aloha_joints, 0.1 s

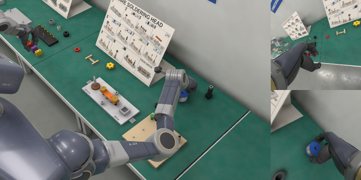R joints 28 72 -69 47 48 -58 24, 721 -258 32, 0 0 -100, 100 -8 0, 62, tips 15 8 124, 24 85 125, 6 85 125, -10 40 66, -22 39 59. L joints 85 104 -84 104 82 -63 40, 478 399 193, 0 0 -100, -97 -26 0, 33, tips 15 -23 125, 23 -70 125, 7 -70 126, -10 -40 66, -21 -39 60. Torso joints 502. Base. Camera -175 -587 1097, 56 37 -74, 54 -84 0
[1.485, 1.813, -1.460, 1.808, 1.436, -1.097, 0.694, 0.34, 0.015, -0.023, 0.125, 0.023, -0.070, 0.125, 0.007, -0.070, 0.126, -0.010, -0.040, 0.066, -0.021, -0.039, 0.060, 0.491, 1.251, -1.209, 0.827, 0.841, -1.004, 0.421, 0.65, 0.015, 0.008, 0.124, 0.024, 0.085, 0.125, 0.006, 0.085, 0.125, -0.010, 0.040, 0.066, -0.022, 0.039, 0.059, 0.502, 0.000, 0.000, 0.000]

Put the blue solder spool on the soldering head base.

[1.485, 1.813, -1.461, 1.808, 1.436, -1.097, 0.694, 0.34, 0.015, -0.023, 0.124, 0.023, -0.070, 0.125, 0.007, -0.070, 0.126, -0.010, -0.040, 0.066, -0.021, -0.039, 0.060, 0.491, 1.251, -1.209, 0.827, 0.841, -1.004, 0.422, 0.54, 0.015, 0.014, 0.124, 0.024, 0.080, 0.125, 0.006, 0.080, 0.125, -0.010, 0.040, 0.066, -0.022, 0.039, 0.059, 0.502, 0.000, 0.000, 0.000]
